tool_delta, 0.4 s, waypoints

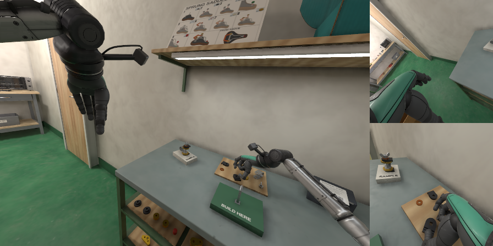R 299 381 526, -41 91 2, 3 -1 100, 30, tips 16 16 107, 16 78 108, 6 44 74, -10 40 66, -21 39 60. L -219 115 324, 0 100 0, 51 0 -86, 96, tips 15 12 123, 21 -106 124, 4 -106 125, -13 -107 122, -28 -104 102. Base. Camera 1279, 3 27 96, 99 -10 0

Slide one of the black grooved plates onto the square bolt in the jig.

R485496527499499504499t500500500i500500500m501500500r500500499l501500500 L500499500 B500500500
